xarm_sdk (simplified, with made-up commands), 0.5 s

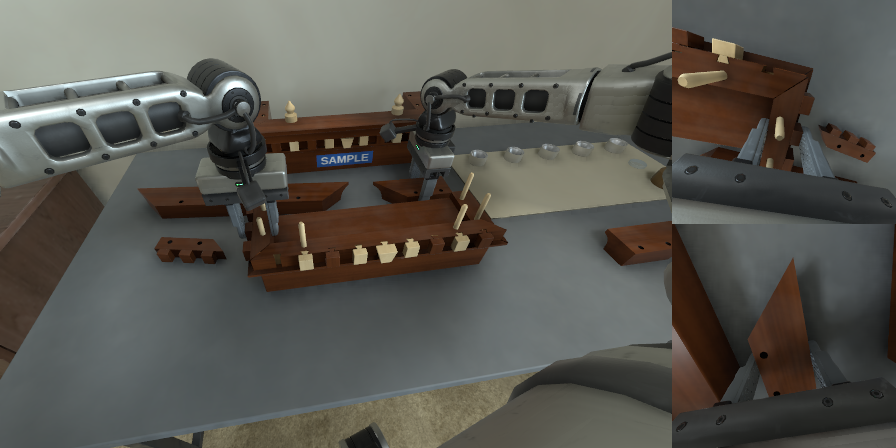R 489 -397 828, 0 0 -100, 96 -28 0, 59. L 452 -46 893, 0 2 -100, 27 96 2, 39. Base. Head -24 46. Camera 113 -33 1227, 64 -28 -72, -41 -91 0
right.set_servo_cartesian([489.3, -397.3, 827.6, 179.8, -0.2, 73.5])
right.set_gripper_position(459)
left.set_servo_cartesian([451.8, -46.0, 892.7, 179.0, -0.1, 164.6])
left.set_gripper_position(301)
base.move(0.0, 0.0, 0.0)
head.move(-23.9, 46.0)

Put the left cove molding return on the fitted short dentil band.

right.set_servo_cartesian([488.6, -393.8, 840.7, 179.9, -0.2, 74.0])
right.set_gripper_position(381)
left.set_servo_cartesian([451.9, -45.9, 893.7, 179.0, -0.2, 164.6])
left.set_gripper_position(417)
head.move(-23.8, 46.0)
